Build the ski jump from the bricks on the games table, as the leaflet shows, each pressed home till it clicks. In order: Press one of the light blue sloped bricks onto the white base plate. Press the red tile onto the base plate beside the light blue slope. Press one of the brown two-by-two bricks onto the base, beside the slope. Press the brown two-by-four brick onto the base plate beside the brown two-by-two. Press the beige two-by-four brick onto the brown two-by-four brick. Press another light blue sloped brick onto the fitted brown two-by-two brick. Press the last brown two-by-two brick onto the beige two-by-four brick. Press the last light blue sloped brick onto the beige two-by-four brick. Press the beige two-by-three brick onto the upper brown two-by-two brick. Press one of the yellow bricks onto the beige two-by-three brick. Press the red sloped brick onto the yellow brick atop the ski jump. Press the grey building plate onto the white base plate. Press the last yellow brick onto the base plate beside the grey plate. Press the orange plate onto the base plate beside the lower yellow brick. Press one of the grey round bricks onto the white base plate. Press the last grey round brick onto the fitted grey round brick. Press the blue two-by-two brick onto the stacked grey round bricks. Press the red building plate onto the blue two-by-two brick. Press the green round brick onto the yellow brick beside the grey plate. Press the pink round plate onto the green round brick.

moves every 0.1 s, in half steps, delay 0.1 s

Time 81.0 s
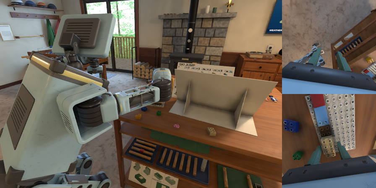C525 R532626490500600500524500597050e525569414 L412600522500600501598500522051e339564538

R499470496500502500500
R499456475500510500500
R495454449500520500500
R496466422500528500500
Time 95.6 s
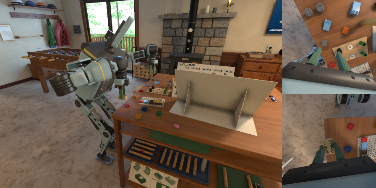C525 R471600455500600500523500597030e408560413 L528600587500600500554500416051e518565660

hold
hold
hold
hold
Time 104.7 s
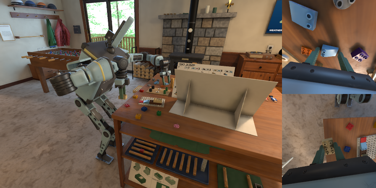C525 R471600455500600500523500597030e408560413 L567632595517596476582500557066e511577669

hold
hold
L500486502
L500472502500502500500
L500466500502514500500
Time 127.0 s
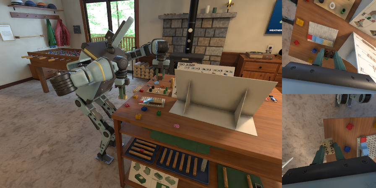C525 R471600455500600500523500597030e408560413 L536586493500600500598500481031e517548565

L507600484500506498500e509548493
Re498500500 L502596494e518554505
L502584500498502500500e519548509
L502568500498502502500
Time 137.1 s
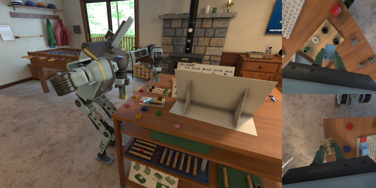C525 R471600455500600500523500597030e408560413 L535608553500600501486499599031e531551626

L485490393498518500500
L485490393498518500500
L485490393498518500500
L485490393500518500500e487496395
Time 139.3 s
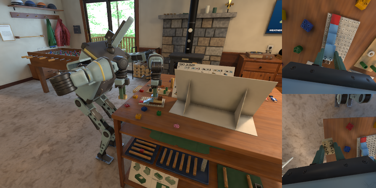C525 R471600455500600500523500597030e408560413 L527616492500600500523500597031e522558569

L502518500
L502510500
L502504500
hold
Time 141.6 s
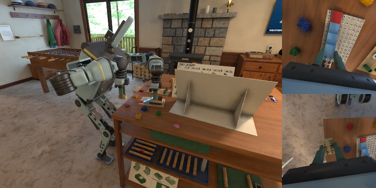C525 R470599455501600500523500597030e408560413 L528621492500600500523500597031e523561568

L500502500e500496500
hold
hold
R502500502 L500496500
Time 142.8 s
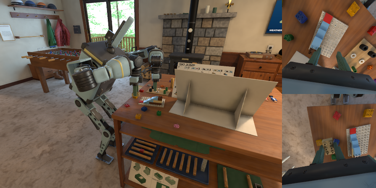C525 R494600467500600500523500597030e432558419 L528607508501600499496501600051e527550582

R593504550 L501490604502458502500e517486601
R593502550 L501492604502458500500e509484603
R595504551 L501492604502456500500
R593508550 L501492604502458502500
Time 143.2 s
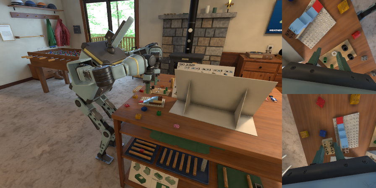C525 R514601478500600500523500597030e451556431 L528605530501600499464501593051e531546605

R587516548500500500500 L503492602500458502500
R577524541 L503492602500458500500
R554536528 L501490602502458500500e477498601
R531544516 L501490602502458500500e469498600
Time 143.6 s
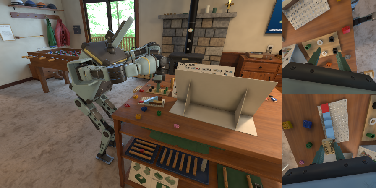C525 R532605488499600501523500597030e467558446 L528603553500600499437501577051e529546627

R514540505 L501490600502456500500e465508600
R504526500 L501492600502458500500e459512595
R500514498 L502492594502462500500
L500492584500466500500
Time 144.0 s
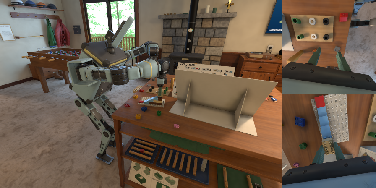C525 R535612489500600500523500597030e470562449 L528601575501600499416501553051e521547649

L502494562500474500500
R500500500 L501496540502482500500
L501498518
hold
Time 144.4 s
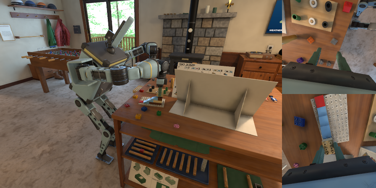C525 R535613489500600500523500597030e469562449 L528600587500600499407501538051e514551662

L500500500500500500500
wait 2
R494504500500502500500
R490508499
R494508500500502500500
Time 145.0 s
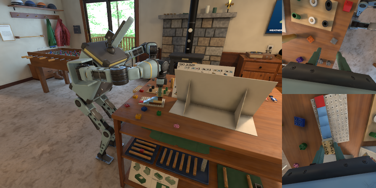C525 R534613489500600500524500597030e469563448 L529600587500600499407501538051e514552663

R498504500
hold
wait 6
R500502502
R500504502
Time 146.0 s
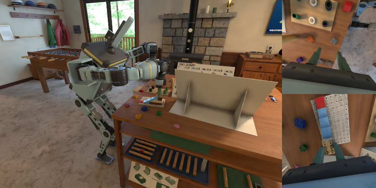C525 R533614489500600500525500597030e469563448 L528600587500600500407501538051e514552663

R500506500
R500506500
R500512500e500498500
R500518500
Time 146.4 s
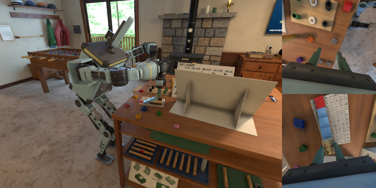C525 R533615489500600500525500597030e469563448 L528600587500600500407501538051e514552663

R500524500
R500532500500500502500
R500528500
hold
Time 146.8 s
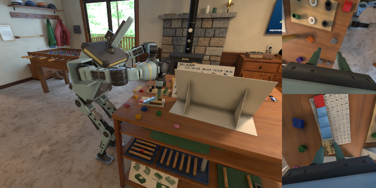C525 R533616489500600501525500597030e469563448 L528599587501600499407501538051e514552663

hold
R500516500
R500506500500500502520
R500504500
R500502500
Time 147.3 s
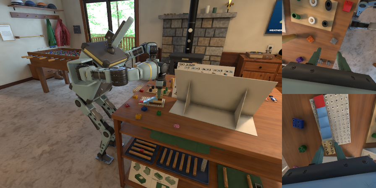C525 R533616489499600501525500597042e469563448 L528600587500600500407501538051e514552663

hold
R500496500
R500486500
R500470498
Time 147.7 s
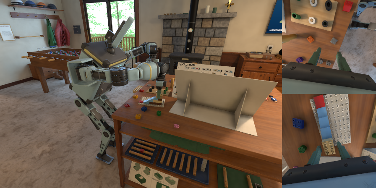C525 R533615489499600500525500597050e469563448 L529600587500600499407501538051e514552663

R495448492
R483432483
R465438462
R446454440500498500500 L500500500
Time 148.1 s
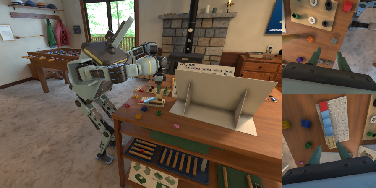C525 R531604487499600500524500597050e467558447 L529600587500600499407501538051e514552663

R435474427
R433488425
R433496425e424496437
R433500425498498500500
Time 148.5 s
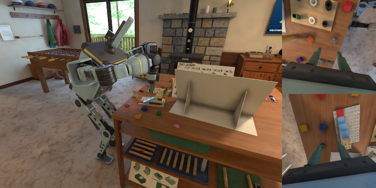C525 R517599471500600500524500597050e454556433 L529600587500600499407501538051e514552663

R431508423
R433518427
R440538434
R452558445500498502500
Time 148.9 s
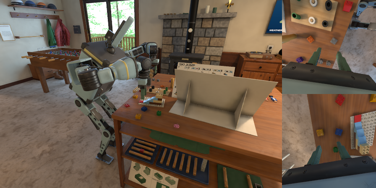C525 R502602455500600500523500597050e437558421 L529600587500600499407501538051e514552663

R467574462
R481580479500498500500
R491572491e484524493
R496558498
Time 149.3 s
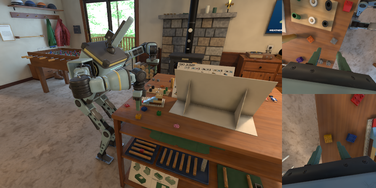C525 R496618448500600500521500598050e427566416 L529600587500600499407501538051e514551663

R500540500
R500528500
R500512500
R500504500
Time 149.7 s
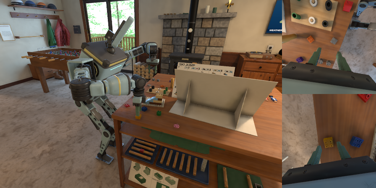C525 R495626448500600500521500598050e426569416 L529600587500600500407501538051e514551663

hold
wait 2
R498506500500506500500
R498514500502510500500
R498522500502508500500
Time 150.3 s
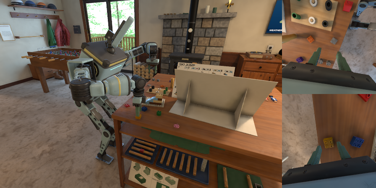C525 R495626448500600500523500597050e426569416 L529600587500600499407501538051e514551663

R498526500
R500522500
R500514500
R500508500
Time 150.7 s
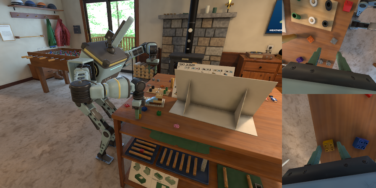C525 R495631448500600501527500596050e426572416 L529600587500600500407501538051e514551663

hold
hold
R500500500500500500460
R500500500500500500460
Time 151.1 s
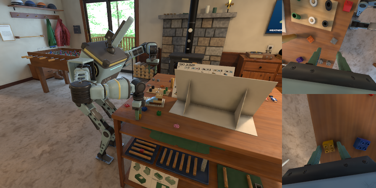C525 R495632448500600500527500596050e426572416 L529600587500600500407501538051e514551663

R500500500500500500460
R500500500500500500466
hold
hold
R500486500
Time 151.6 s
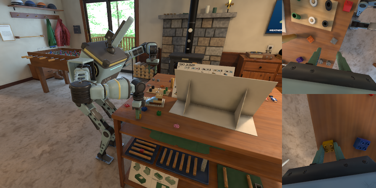C525 R495632448500600500527500596030e426572416 L529600587500600500407501538051e514551663

R502470502
R513450513
R526438528
R543438545e553464522
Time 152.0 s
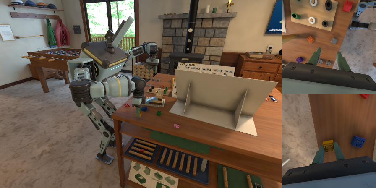C525 R497624450500600501527499596030e429568417 L528600587500600500407501538051e514551663

R554444558500498500500e568468531
R562450564e576474539
R564458566e577480545
R565458569e575478551
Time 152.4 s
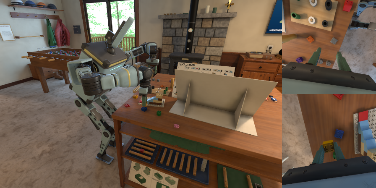C525 R509612462500600501526500597030e445562425 L529599587501600500407501538051e514552663

R563462568e572478555
R566460567e570476563
R566464567e566480567
R564474566498498498500e561482570
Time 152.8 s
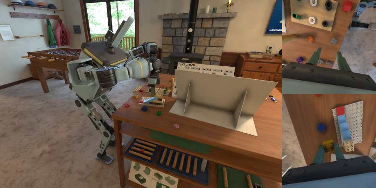C525 R521605475500600501526500597030e457558435 L529599587501600500407501538051e514552663

R558486562
R541510543
R524530524
R511534509
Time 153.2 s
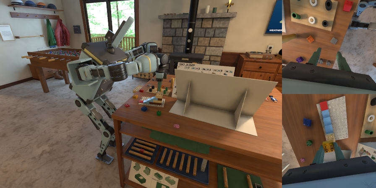C525 R534603488500600500525500597030e469557450 L529600588500600500407501538051e514552663

R504524502
R500514500
hold
hold
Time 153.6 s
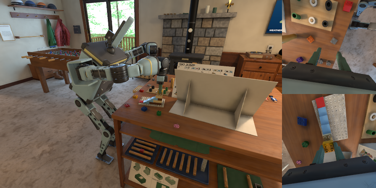C525 R535607489500600500525500597030e469559450 L529600587500600500407501538051e514552663

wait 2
R500506500
R500514500502500502500
hold
R502504500
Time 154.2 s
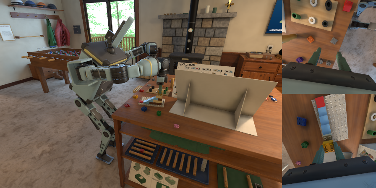C525 R535609489499600501525500597030e470560449 L529600587500600499407501538051e514552663

hold
R500500500
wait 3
R500502500
hold
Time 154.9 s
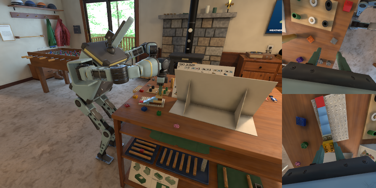C525 R535609489499600501525500597030e470560450 L529600587500600500407501538051e514552663

R500504498
R500506498
R500512500
R500518500
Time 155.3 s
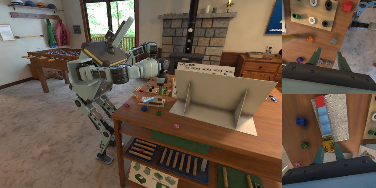C525 R535610489500600501525499597030e470561449 L529600587500600499407501538051e514552663

R500526500
R500534500
R500534500498498502500
hold
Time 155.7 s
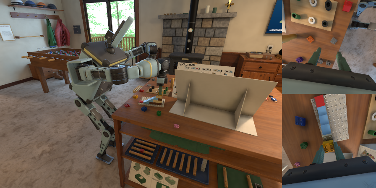C525 R535610489501600501525499597030e469561449 L528599587501600499407501538051e514552663

hold
R500514500
R500496500500498500500
R500492500
